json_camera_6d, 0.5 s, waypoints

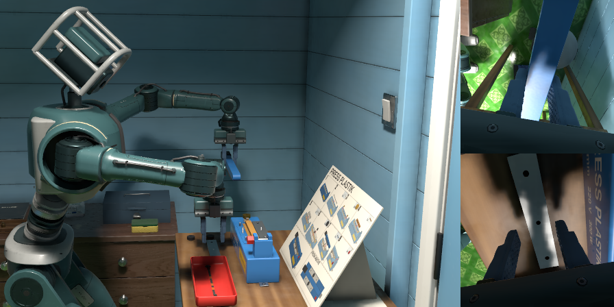R -50 250 1844, -1 98 21, 99 -1 13, 44. L -2 33 2245, -1 98 21, 99 -1 12, 25. Base. Camera 1477, 2 -98 -21
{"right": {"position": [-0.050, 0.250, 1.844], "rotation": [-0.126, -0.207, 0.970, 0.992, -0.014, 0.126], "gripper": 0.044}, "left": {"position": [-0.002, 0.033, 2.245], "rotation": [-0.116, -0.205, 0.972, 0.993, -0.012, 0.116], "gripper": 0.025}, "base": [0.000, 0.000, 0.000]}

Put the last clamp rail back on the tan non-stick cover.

{"right": {"position": [-0.049, 0.277, 1.850], "rotation": [-0.126, -0.208, 0.970, 0.992, -0.015, 0.126], "gripper": 0.044}, "left": {"position": [-0.003, 0.032, 2.244], "rotation": [-0.116, -0.205, 0.972, 0.993, -0.012, 0.116], "gripper": 0.000}, "base": [0.000, 0.000, 0.000]}
